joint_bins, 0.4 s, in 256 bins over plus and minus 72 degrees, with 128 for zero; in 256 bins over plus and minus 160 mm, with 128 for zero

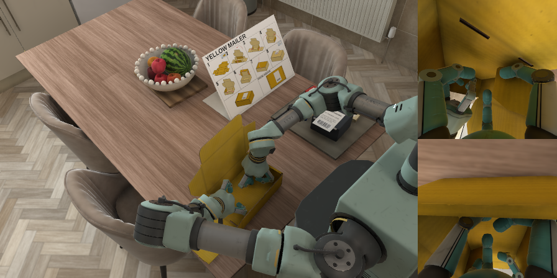R joints 74 16 -100 94 -135 84 83, 476 -7 16, 8 10 -99, -90 43 -3, 10, tips 0 1 144, 17 10 108, -16 9 108. L joints 95 35 -145 109 -29 -8 75, 466 103 32, 24 -62 -74, 39 76 -51, 48, tips 0 32 133, 27 -16 133, -27 -16 133. Torso joints 361. Base. Camera -47 526 1127, 54 -38 -75, -66 -75 -9

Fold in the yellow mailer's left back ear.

128 128 128 128 128 128 128 48 128 128 128 128 128 128 128 128 128 118 123 136 135 165 82 118 86 128 128 128 128 128 128 128 128 128 128 128 128 128
